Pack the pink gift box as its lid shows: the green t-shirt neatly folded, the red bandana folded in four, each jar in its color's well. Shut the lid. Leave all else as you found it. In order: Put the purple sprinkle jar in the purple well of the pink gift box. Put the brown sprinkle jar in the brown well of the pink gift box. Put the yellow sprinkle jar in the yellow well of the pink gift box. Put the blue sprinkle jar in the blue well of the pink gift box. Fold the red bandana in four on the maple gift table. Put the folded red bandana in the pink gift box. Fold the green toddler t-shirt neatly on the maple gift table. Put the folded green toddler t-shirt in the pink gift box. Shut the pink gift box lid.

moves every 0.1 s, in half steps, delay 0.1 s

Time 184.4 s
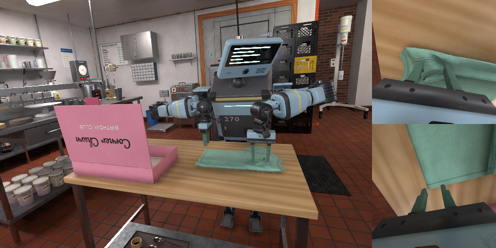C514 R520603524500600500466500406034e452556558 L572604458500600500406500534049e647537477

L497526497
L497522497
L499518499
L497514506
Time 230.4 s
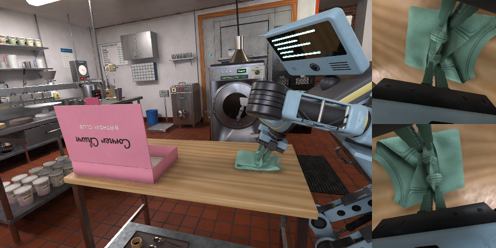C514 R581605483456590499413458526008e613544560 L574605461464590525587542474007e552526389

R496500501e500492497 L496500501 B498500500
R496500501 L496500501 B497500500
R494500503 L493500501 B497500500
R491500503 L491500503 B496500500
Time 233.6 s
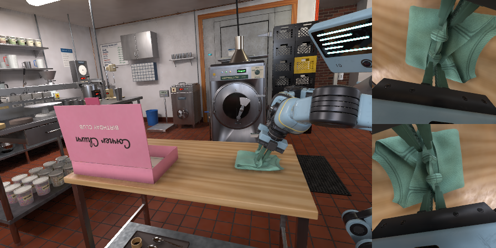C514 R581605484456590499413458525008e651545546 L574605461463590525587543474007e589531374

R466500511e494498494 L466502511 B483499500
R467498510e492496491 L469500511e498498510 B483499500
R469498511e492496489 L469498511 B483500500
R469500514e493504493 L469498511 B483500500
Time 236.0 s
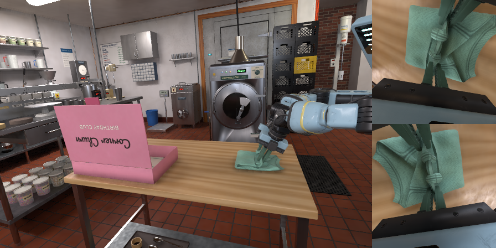C514 R581605483456590498413458526008e672549523 L574605461463590525587543474007e620540376

R493500504 L494500503 B497500500
L494500500 B498500500
R497500500 B498500500
R497500500 L497502500
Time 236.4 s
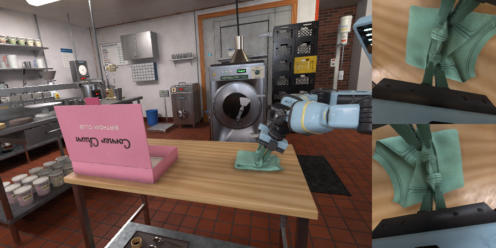C514 R581605484456590498413457526008e673549522 L574605461463590525587543474007e621540376

hold
hold
hold
hold
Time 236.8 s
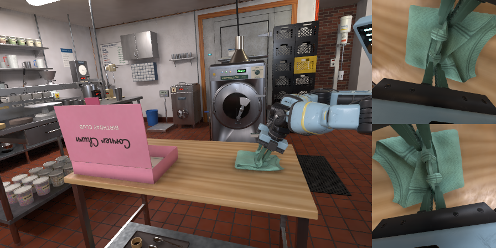C514 R581605484456590498413457526008e673549521 L574605461463590525587543474007e621540376

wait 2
R504504499 L504504499
R510508499 L509506497
R514510497 L513510496
R514512497 L514512497
R513514496 L514512497
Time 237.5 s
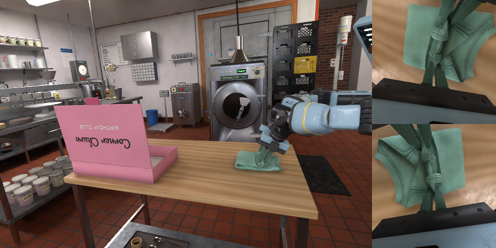C514 R583606483455590498413457526008e674550523 L576606461463590525587543474007e621540375

R511512497 L511512497
R509512497 L507512499
R504512499 L504512499
R504512499 L504510499
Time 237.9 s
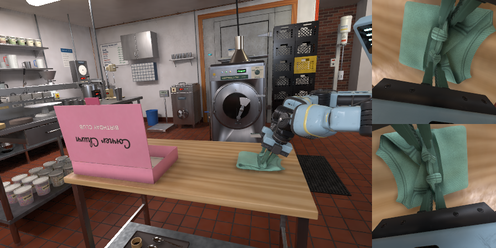C514 R585609482455589498413457526008e675551524 L578609460463589525587543474008e620541374

R503510500 L504508499499500499500
R503508500 L501506499
R501506501500500497500
L500504500
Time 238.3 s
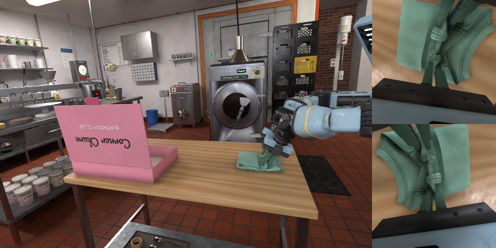C514 R586610482455589498414457526009e675552525 L579610460463590525587543474008e620541374

hold
hold
R507506499 L506504497
R513506496 L513504496
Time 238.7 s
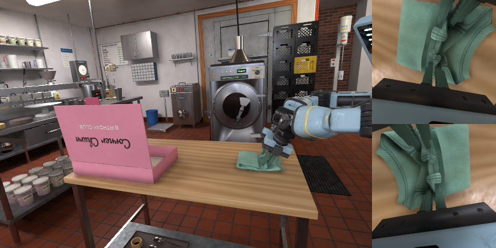C514 R586610482455589498413457526009e675552525 L579610460463590525587543474008e620541374

R518506493 L516502493500502500500
R521506493500502497500 L518502493
R523506492 L520504492
R526506492 L521504493
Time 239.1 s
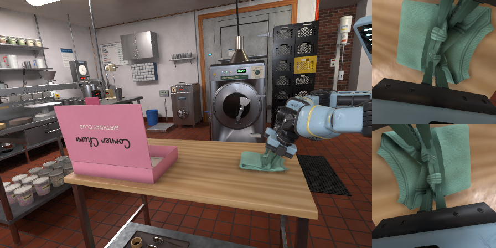C514 R591610480455590499414457526009e677551527 L584610458463589526586543474008e620540371

R524506493 L521504493499502499500
R521506493501502499500 L520504492e500492492
R518506493 L516504493e501488493
R514506494 L511502494
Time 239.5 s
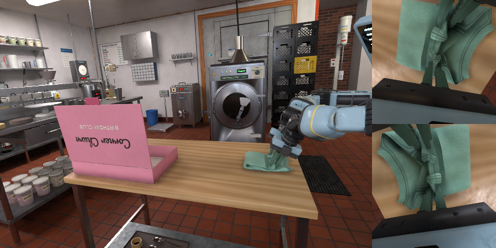C514 R594610479455589500414457527009e678551529 L587610457464589526586543473008e620539369

hold
R503504500 L503504500
hold
hold
R507506499 L506504497
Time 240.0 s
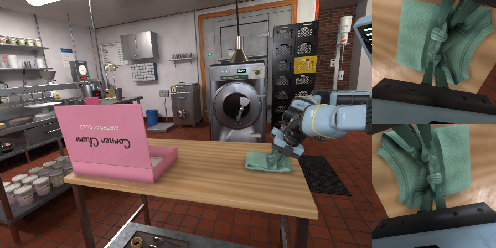C514 R595610479455589500414457527009e678551529 L588610457464589526586543473008e620538369

R513506496 L513504496
R517506495e506494506 L517502495
R521506493e504494507 L520504492
R524506490e504496507 L521504490
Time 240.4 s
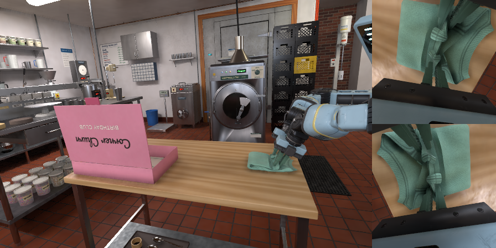C514 R598610478455589500414457527009e679550530 L591610456464589526586543473008e620538368

R526506492 L523504492499502499500
R526504492499502499495 L523500492
R526506492 L524504490
R526506492 L524504490
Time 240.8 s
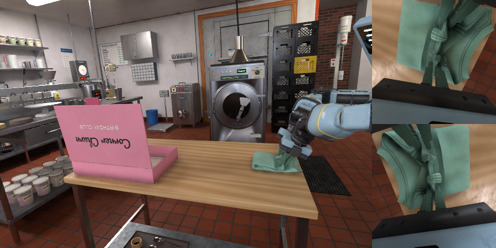C514 R603609476454589500414456528007e681549532 L596610454464590526586543472008e620537365

R526508492 L523504492
R523506492 L521504493
R521506493 L518502493
R517508495 L516502493
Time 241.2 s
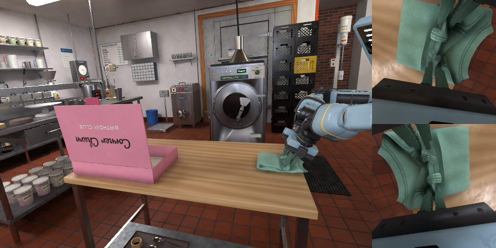C514 R608609474455589499414456528007e682549534 L601610452464590526586543472008e620536364

R514508494 L511504494
L506504497e501492499
hold
hold
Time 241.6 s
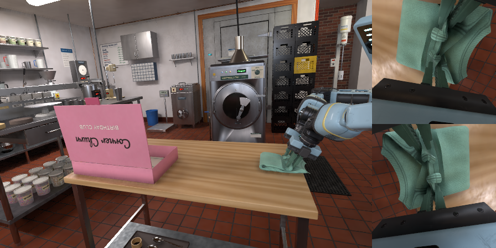C514 R609609474455589500414456528007e682549534 L602610452464590526586543472008e620535364

hold
hold
R507506499 L504502499
R511506497 L509502497
R509502497501500499500 L509496497501502501500
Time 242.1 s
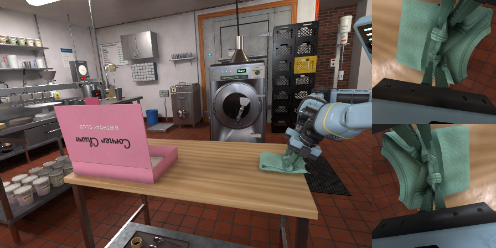C514 R610609473455589499414457528007e683549534 L603610451464590526586543472008e620535363

R504496499503502500500 L504490499501502504500
R503490497503500503500 L500488500503500506500
R503488497503500506500 L501486501503500506500
R504490499503500509500 L504490499503500509500
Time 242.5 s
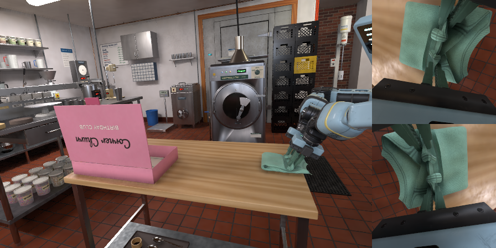C514 R611607473452588501416454528007e683548534 L604607451461588528584546472007e620534362

R507496499503500511500 L506494497503498511500
R509498497504500510500 L509500497503500509500
R507500499504500507507 L507498499503500506506
R500496500 L501498499501500504500
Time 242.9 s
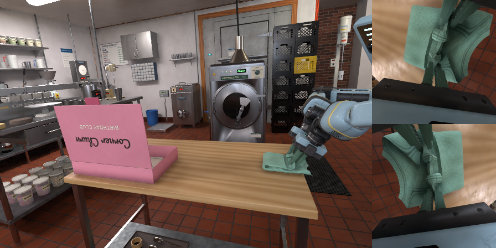C514 R613607473447585503419448526007e683548535 L605607451456585530581552473007e621533362

R494494503500500500516 L494494500500500503515
R487492504 L487492504
R484492504500500500514 L483490505500500500514
R486490503 L486490506
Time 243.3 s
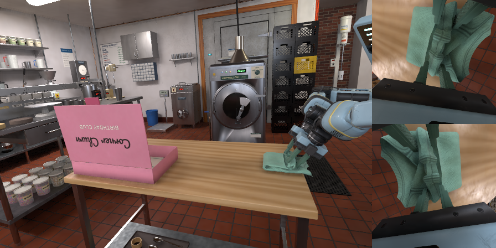C514 R611605473446584504419447526033e683548535 L604605451454584530580553473033e621533362

R489492503 L490492504
R494496503 L494496503
hold
hold
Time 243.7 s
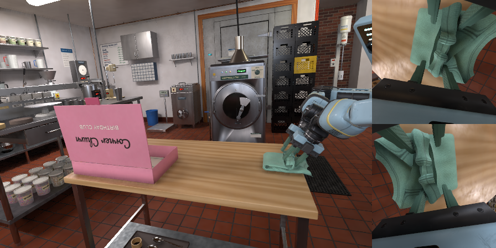C514 R609604474446584504419447526040e683547534 L602604452455584530580553473040e621533362

hold
hold
R500502500497500491500e499494499 L500502500497500491500
R500502500493500482500 L500502500495500480500
R497502500490500476500 L499504501492500474500e501496507
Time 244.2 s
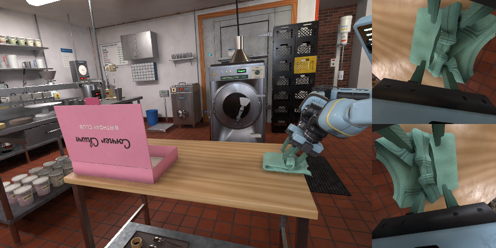C514 R609604474452588502416453528040e682546534 L602604452460587528584547472040e621533362

R497504500490500473500 L499504501490500470500
R500504500490500470500 L500504500490500470500
R500504500489500472500 L500504500492500472500
R501504499490500473500 L501506499490502473500
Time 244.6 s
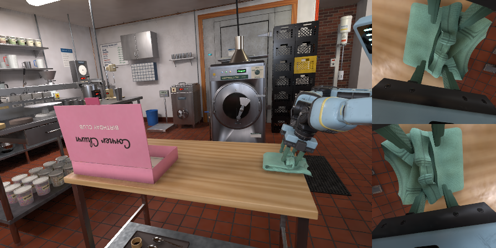C514 R609605474471596495408474530040e680547531 L601605452480596522592526470040e620535365

R501506499490500476500e485504481 L501504501492500474500
R501504499492498480500 L503506500493500479500
R503504500496500484500 L504504499494500486500
R506502497497500491500 L506502497496500493500
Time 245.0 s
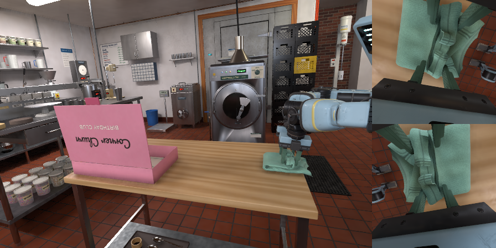C514 R609606474486599490405490531040e677548528 L602606452495599516594510469040e620538368

R509500497 L509500497
R511500497 L513500496
R516500496 L514500494
R518500493 L517500492e500492492
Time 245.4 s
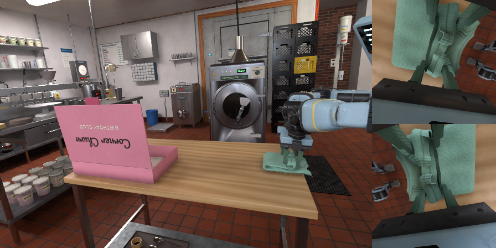C514 R612606473487599489405491531040e678548529 L604606451496599515595509469040e620538367

R523500492 L521500493e502488490
R523500492 L523500492
R523500492 L523500492
R524502490 L524502490
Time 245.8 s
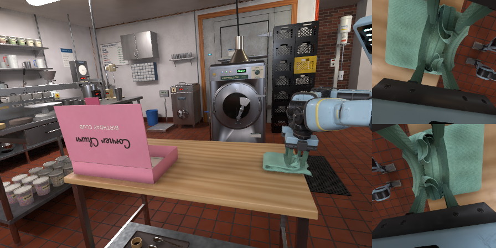C514 R617606471487599489405491531040e680548531 L609606449496599515595509469040e620536365

R523500492e507490507 L523500492
R521500493 L521500493
R518500493 L520500495
R514502494 L516502496
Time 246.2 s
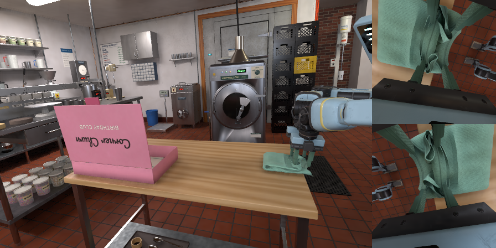C514 R621606470487599489405491531040e681547532 L614606447496599515595509469040e620535363

R511500497 L510500496
hold
hold
hold
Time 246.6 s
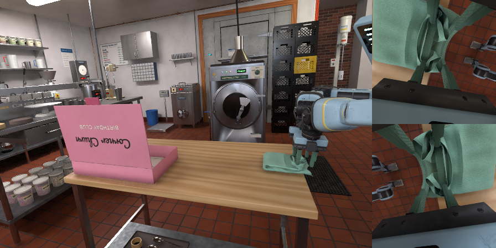C514 R623606469487599489405491531040e681547533 L615606447496599515595509469040e620535363

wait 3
R504500499 L504500499
R509500497 L509500497
R513500496501500501500 L513500496501500501500
R513502496 L514502494
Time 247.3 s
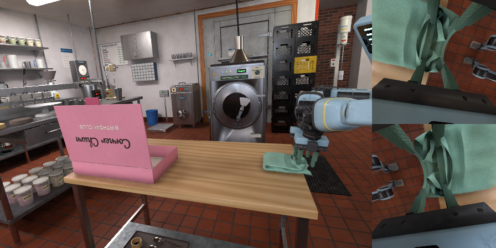C514 R624606469487599489405491531040e682547533 L617606446496599516595509469040e620534362

R514502494 L514502494
R517502495 L514502494
R517502495501500501500 L516500493501500501500
R517502495500500503503 L518500493500500503503
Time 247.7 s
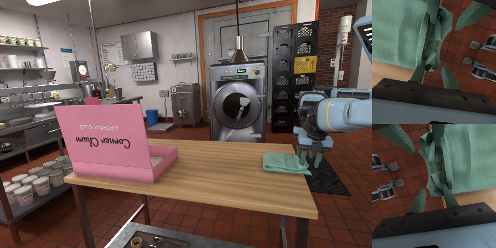C514 R628607468486599490405490531040e683547534 L620607445495599516594510469040e620534360

R518502493501500504500 L518502493501500504500e503488497
R521502493503500506500 L521504493503500506500
R521502493503500509500 L521502490503500509500
R521502493504500510500 L520502492503500511500
